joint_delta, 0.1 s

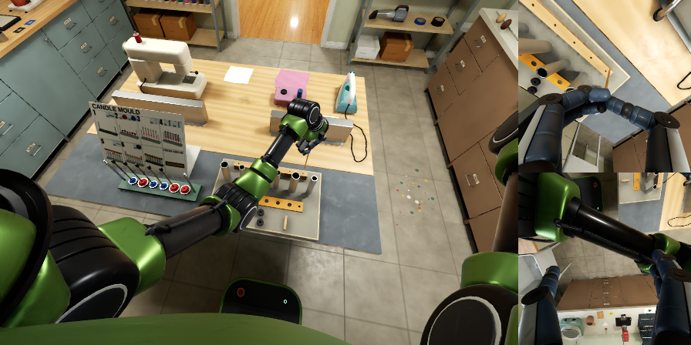R joints 29 80 128 20 115 -14, 234 -344 1587, 0 0 -100, 100 0 0, 126, tips 0 -75 146, 12 74 147, -12 74 147. L joints -25 35 73 18 -72 153, 651 -84 1074, -1 1 -100, 61 -79 -1, 0, tips 0 9 127, 12 -2 127, -12 -12 131. Torso joints 779. Base. Head 10 59. Camera 102 10 1769, 51 10 -86, 18 -98 0

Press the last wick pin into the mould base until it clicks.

R499500500499500500500 L516497557505442504501t500494498i500501499m500511495 B500500500 E500500
